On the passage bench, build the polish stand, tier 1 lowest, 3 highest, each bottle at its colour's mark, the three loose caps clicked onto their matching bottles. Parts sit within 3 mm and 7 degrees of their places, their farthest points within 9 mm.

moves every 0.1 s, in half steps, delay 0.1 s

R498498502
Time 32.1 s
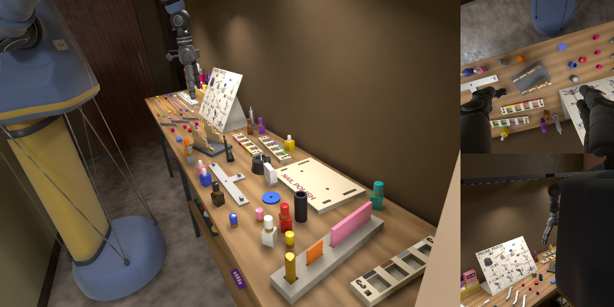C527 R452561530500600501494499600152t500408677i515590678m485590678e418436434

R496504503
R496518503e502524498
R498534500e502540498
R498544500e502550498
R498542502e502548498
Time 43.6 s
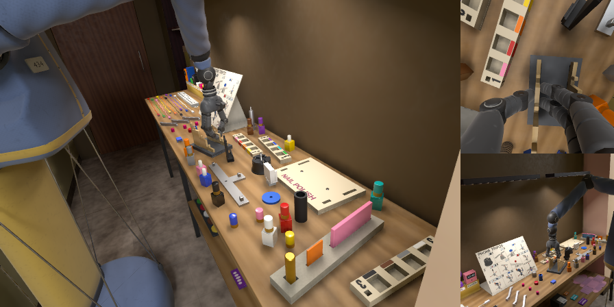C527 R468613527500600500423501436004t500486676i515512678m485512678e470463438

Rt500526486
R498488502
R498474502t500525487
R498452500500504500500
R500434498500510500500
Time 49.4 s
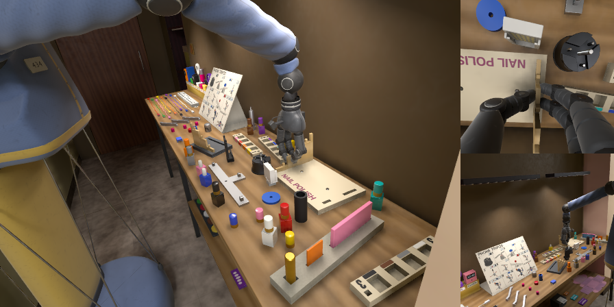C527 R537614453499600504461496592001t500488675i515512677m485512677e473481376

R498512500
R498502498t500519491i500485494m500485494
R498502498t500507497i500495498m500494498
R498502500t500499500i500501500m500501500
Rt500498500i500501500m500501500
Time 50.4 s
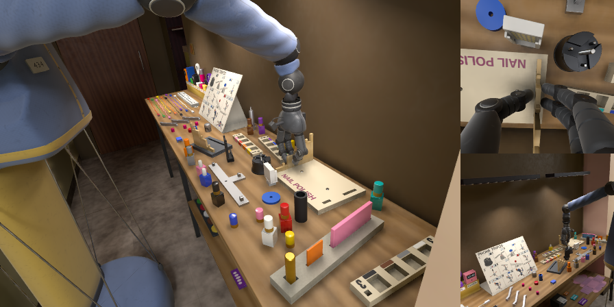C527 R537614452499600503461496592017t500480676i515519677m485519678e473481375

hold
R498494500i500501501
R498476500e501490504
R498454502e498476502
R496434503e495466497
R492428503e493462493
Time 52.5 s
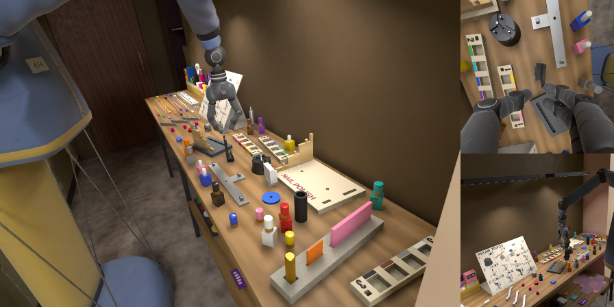C527 R476593499500600499404500474020t500478677i515521678m485521678e471451408

R400498575500446500500e493490585
R418502563500460502500e496500568
R437510546500474502500e497508551
R466520524500484502500
R484528511500490500500
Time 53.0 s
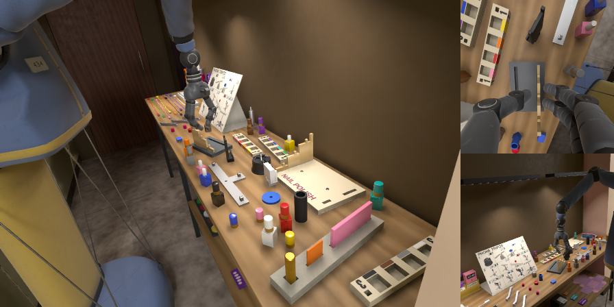C527 R454595515500600499421500439020t500478677i515521678m485521678e469450425

R496518503
hold
hold
R496498503
hold
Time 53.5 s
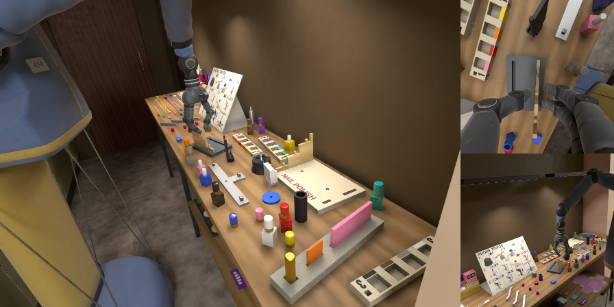C527 R454598515500600499423500436020t500478677i515521678m485521678e469452426

hold
R498518502502498500500
R500538502
R500554502
R501554504t500504500i500495500m500497501
R496548501t500505500i500494500m500496501
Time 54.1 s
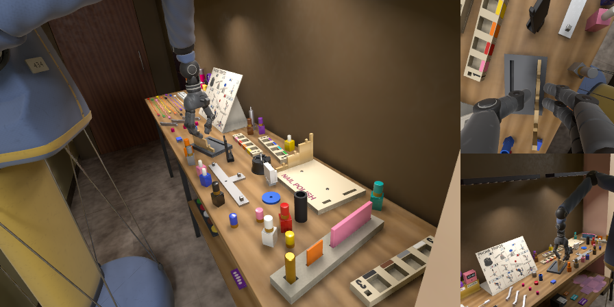C527 R454607515500600500423500436020t500478677i515521678m485521678e471460428

R496534501t500505500i500494500m500495500e505526507
R496516501t500505500i500494500m500494500e503512504
Rt500505500i500494500m500494500
Rt500505500i500494500m500495500
Rt500499500i500499499m500497500
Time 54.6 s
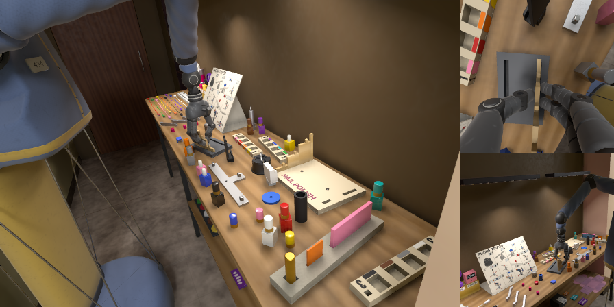C527 R454613515500600500423501436006t500485677i515513679m485514679e472463429

R500500502t500510496i500491496m500492497
Rt500520490i500484492m500485493
Rt500528485i500478490m500480490
Ri500478490m500480490
R498494500
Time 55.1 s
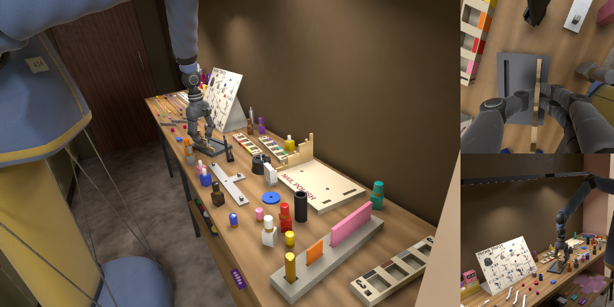C527 R454613515500600500423500436002t500487676i515512678m485511678e472463429

R498480502m500480490
R498462502
R496442503500504500500
R498424500500510500500
R505404493500516500500e486438470
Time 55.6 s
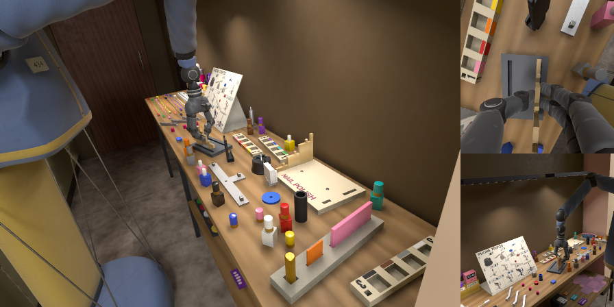C527 R454605515500600501422501437002t500487676i515511678m485511678e471456426

R515398481500520500500e485432452
R539414456500524500500e490448431
R559444434500528500500e495472416
R580472414498532502500e499490405
R591490404498538502500e500504400
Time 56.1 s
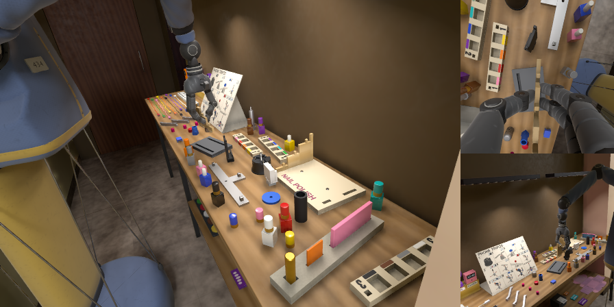C527 R466585502501600501409501458002t500487676i515511678m485511678e468444407

R592496400500542500500
R591498398500544498500
R591496398500546498500
R590496401498548500500e491516418
R592496400498550498500e489512427
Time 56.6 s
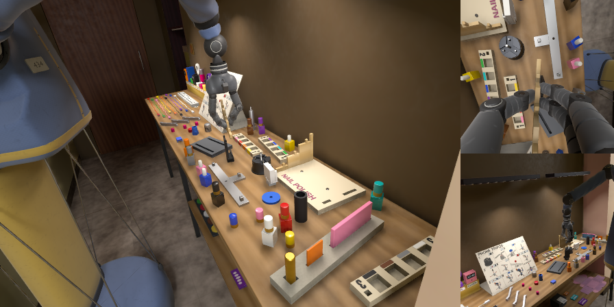C527 R489584478500600501400500492002t500487676i515511678m485511678e467447381

R592496400498550498500e490516431
R594496400500550498500e490522433
R592498400500550498500e489522437
R593496398500552498500e490524447
R592494400498552498500e492524457
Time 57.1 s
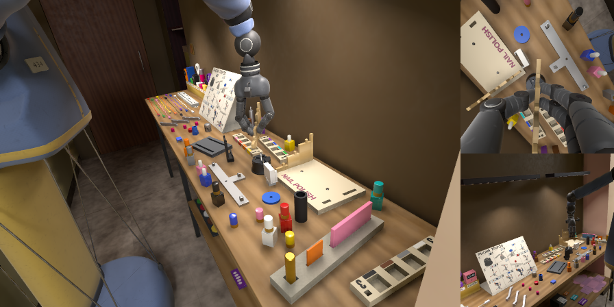C527 R516585448500600500409500542002t500487676i515511678m485511678e464452364

R592496400498548498500e496526466
R592498400500546498500e497524472
R593496398500546498500
R592496400500544498500
R590498403498538498500
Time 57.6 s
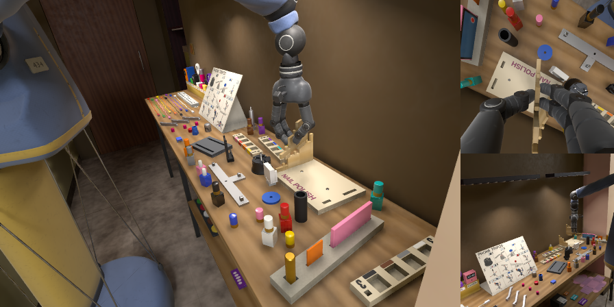C527 R538585424499600500432499573002t500487676i515511678m485511678e462457356

R589506407498534498500
R572530424500530498500
R553554444499524496500e519554517
R529578468497520496500e520560521
R512584490498516498500
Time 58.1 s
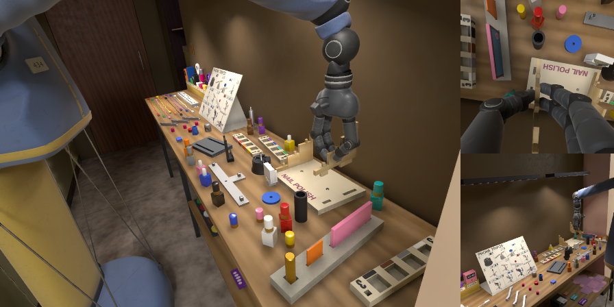C527 R557593403499600500454499589002t500487676i515511678m485511678e466468358

R500572502500510498500e514570508
R497550505500506498500e508566499
R494526501
hold
R499496504500500498500
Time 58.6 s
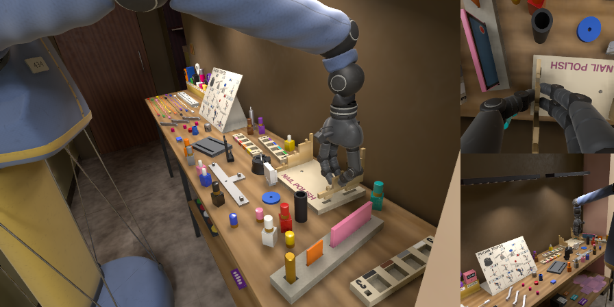C527 R558608402499600500461500592002t500487676i515511678m485511678e467479357

R499494504
R497498505
R497506505502500500500
R495512507506500501500
R497510505
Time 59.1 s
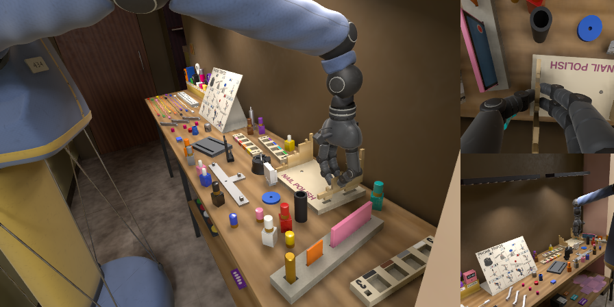C527 R558609403499600502461498592002t500487676i515511678m485511678e467480357

R496502503
hold
hold
hold
hold
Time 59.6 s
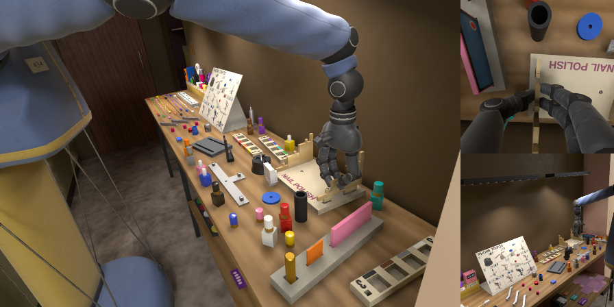C527 R558610404499600503461497592002t500487676i515511678m485511678e467481357

R496496501
hold
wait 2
R498498500
R498500500500500502500
R498508500
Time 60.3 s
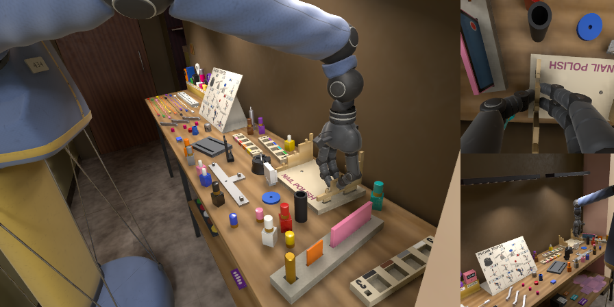C527 R558610403498600503461497592002t500487676i515511678m485511678e467481357

R498516502
R496520503
R496520501
R498524500
R498528500
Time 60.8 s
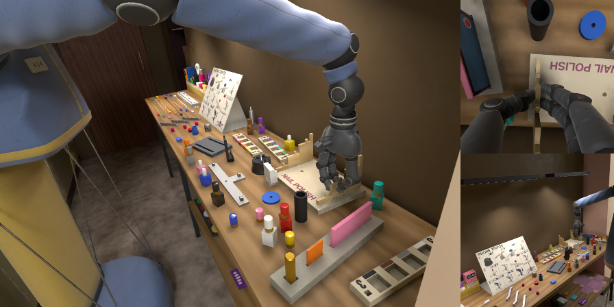C527 R558614403498600503461497592001t500488675i515512678m485512678e468484358

hold
R496520501
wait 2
R498510500
R498502500t500519491i500483493m500484493
R498500500498500500500t500507497i500494498m500494498
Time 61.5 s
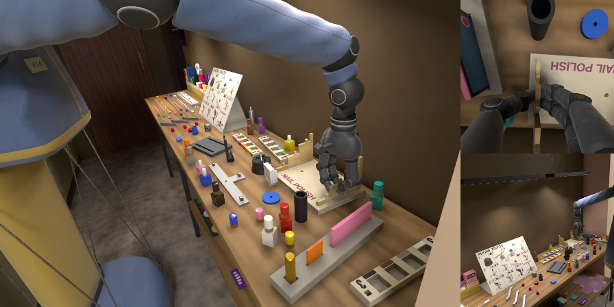C527 R558614403498600503461496592001t500488675i515512678m485512678e468484358

Rt500499500i500501500m500501500
Rt500498500i500502500m500502500
Rt500497500i500503500m500503500
R496500501t500496500i500503500m500503500
Rt500493501i500507500m500506500
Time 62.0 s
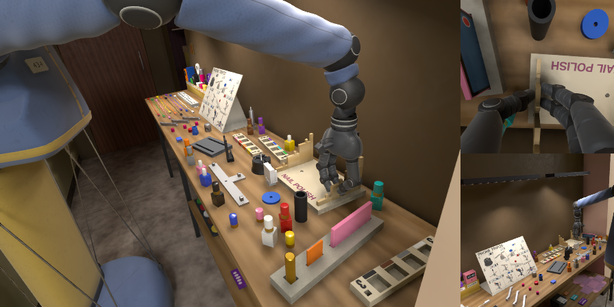C527 R558615403497600502461497592008t500484676i515515678m485515678e468484358

Rt500495501i500505500
hold
Rt500498500
R498494502
R498476502t500499500
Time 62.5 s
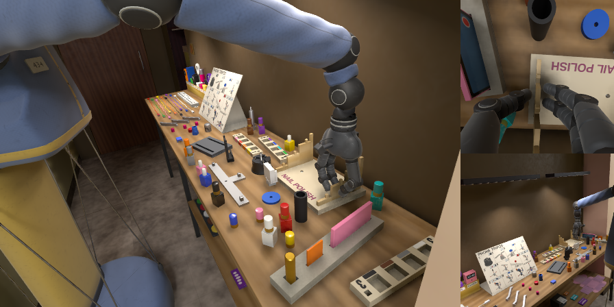C527 R558615403498600502461497592020t500478676i515520678m485521678e468484358

R496454503
R496432501e498468502
R497422505500498500500i500499500e496458503
R491422516500494500500i500500499
R479432532500490500500i500500499
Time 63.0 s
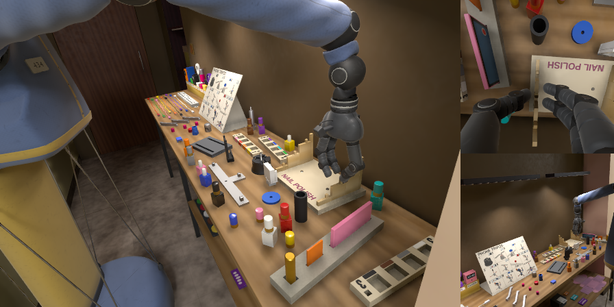C527 R557599404498600502460497591020t500478676i515520678m485521678e466474356

R462456562500482500500i500501500
R447478591498474500500
R435494613498466502500e513488540
R429498625498458502500e515486548
R425498627500452500500e515486550
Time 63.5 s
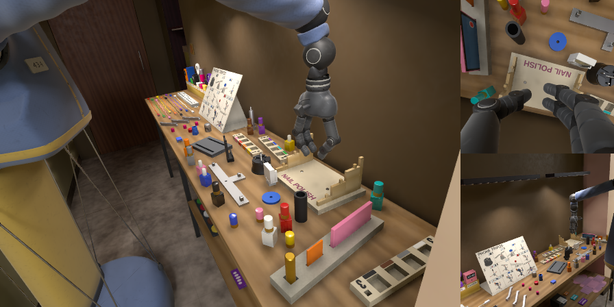C527 R544593427498600501438498578020t500478676i515521678m485521678e467467361

R425498627500450500500e514484554
R425498625500446500500
R427498625500444500500
R427498627500442500500
R428498629500442500500e515486583
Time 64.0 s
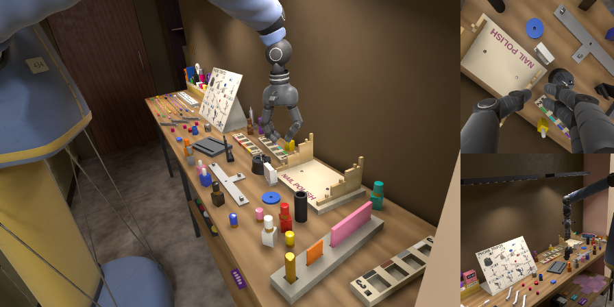C527 R525593460499600499408499540020t500478676i515521678m485521678e470463377

R427498627500444500500e514488587
R427498625500446500500e512492589
R427500625502448500500e508494592
R429504625502450500500e506494599
R435522613500456500500
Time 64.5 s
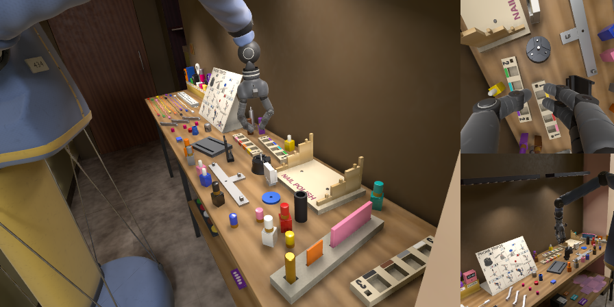C527 R505594495500600499401500488020t500478676i515521678m485521678e472458401

R442544598500464500500
R459570568502472502500
R475582541502478500500
R489574516502484500500
R495552505
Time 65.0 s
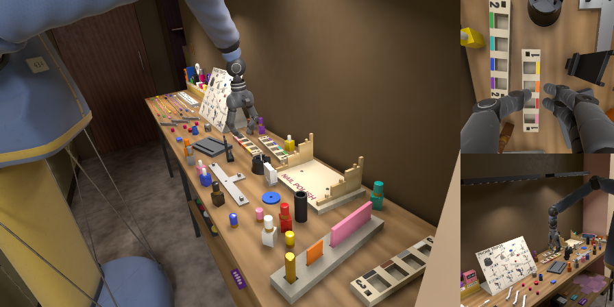C527 R498611508500600499405499468020t500478676i515521678m485521678e474469417

R498524502502496500500e502516510
Re501506504
hold
R496498501
hold
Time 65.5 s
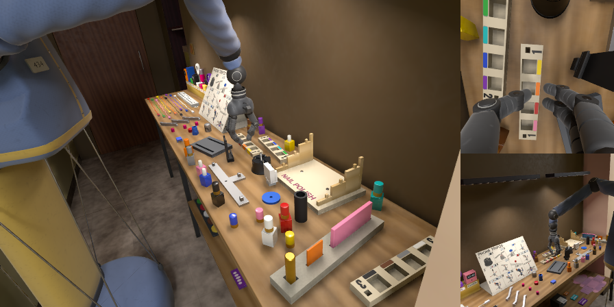C527 R498614509500600500406500466020t500478676i515521678m485521678e475470418

hold
hold
R498498500
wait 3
R498508500
R498518500
R498528500
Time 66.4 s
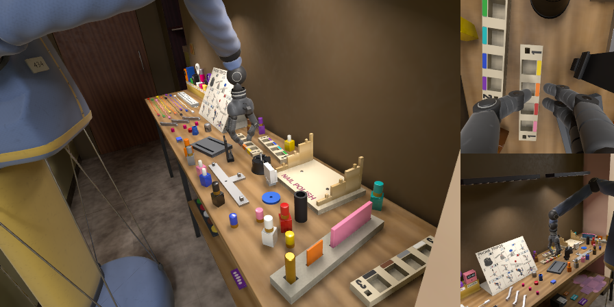C527 R498617508500600500406500466020t500478676i515521678m485521678e475472418

R500530502500500498500t500504500i500496500m500496500
R500526502i500495500m500495500
R498518502t500504500i500495500
Rt500504500i500495500m500495500
Rt500504501i500499500m500499500
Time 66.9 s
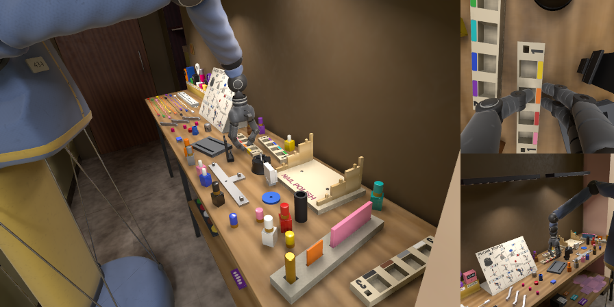C527 R498622508501600500406501466012t500482676i515517678m485517678e475476419

R496504501
Rt500505500i500501499m500501499
Rt500506500
hold
Rt500504498i500496499m500496499
Rt500513493i500487495m500487495
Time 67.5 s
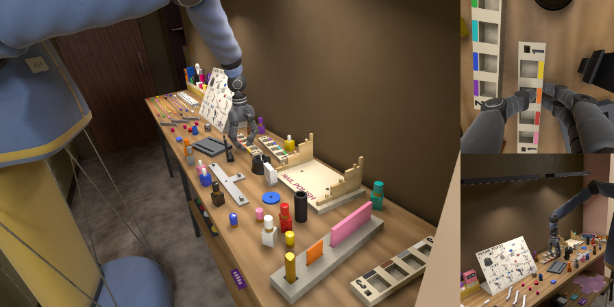C527 R498622508501600500406501466009t500487677i515519678m485519678e475476419

Rt500522488i500479492m500480492
R496492501t500525487i500478491m500479491
R496476501t500524487
R498450498
R501424494e494450487
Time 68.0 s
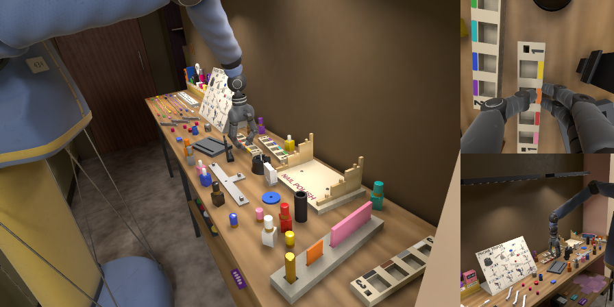C527 R498619508500600500406500466005t500489675i515516677m485516677e475473418

R508398474e490432469
R517386450e488426445
R530400417500498502500e487436419
R542426393e485448407
R549458375
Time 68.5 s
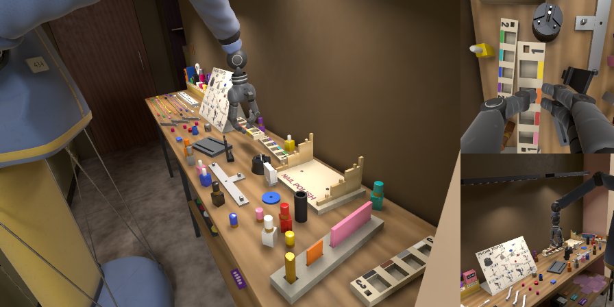C527 R503595495500600500406501465005t500489675i515516677m485516677e472455400

R550480369498498500500
R549494367
R549496367
R549496367500498500500e486528397
R549496367
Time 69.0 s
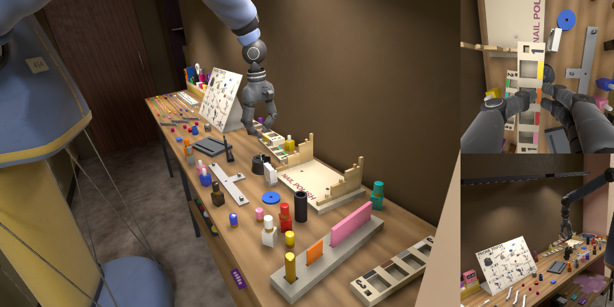C527 R517592461500600500407500464005t500489675i515516677m485516677e467454374

R549498367500498498500e479526408
R550498369498498498500e481538416
R547506376e483540428
R542522385e486534446
R531546415500498498500e495550462
